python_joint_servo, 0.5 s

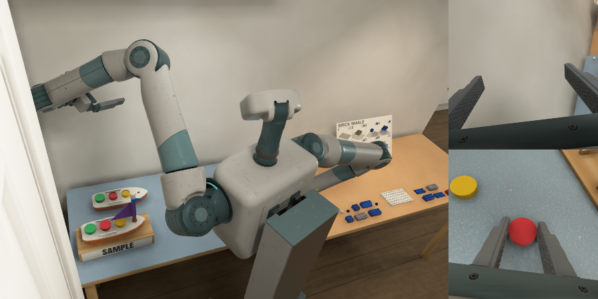R joints -48 69 -18 118 -147 0 -3, 270 -346 19, 50 53 -68, 73 -68 0, 44. L joints 135 -13 137 98 101 110 -156, 668 159 640, 31 -91 -28, -90 -18 -41, 128. Torso joints 864. Camera -400 642 1317, 54 -56 -63, -65 -75 11
right.servo_j([-0.833, 1.202, -0.314, 2.051, -2.567, -0.008, -0.051])
right.gripper.move(0.044)
left.servo_j([2.353, -0.224, 2.383, 1.713, 1.763, 1.918, -2.727])
left.gripper.move(0.128)
torso.move(0.864)

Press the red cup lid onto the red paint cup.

right.servo_j([-0.854, 1.197, -0.233, 2.149, -2.545, 0.099, -0.050])
right.gripper.move(0.033)
